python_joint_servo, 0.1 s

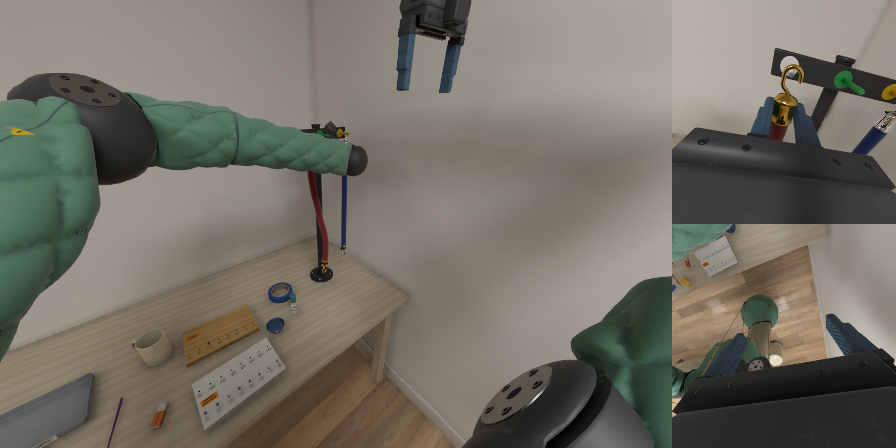R joints 18 130 15 112 -40 103 -153, 445 -463 828, 0 0 -100, 0 -100 0, 110. L joints 117 -20 -109 69 -146 86 105, 854 -435 660, 99 10 0, 10 -99 0, 28. Torso joints 720. Camera 136 -60 789, 74 -49 -45, -56 -83 0
right.servo_j([0.310, 2.275, 0.270, 1.947, -0.695, 1.797, -2.675])
right.gripper.move(0.110)
left.servo_j([2.048, -0.343, -1.897, 1.196, -2.556, 1.494, 1.827])
left.gripper.move(0.028)
torso.move(0.720)

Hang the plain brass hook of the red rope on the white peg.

left.servo_j([2.039, -0.344, -1.903, 1.163, -2.564, 1.465, 1.815])
left.gripper.move(0.000)
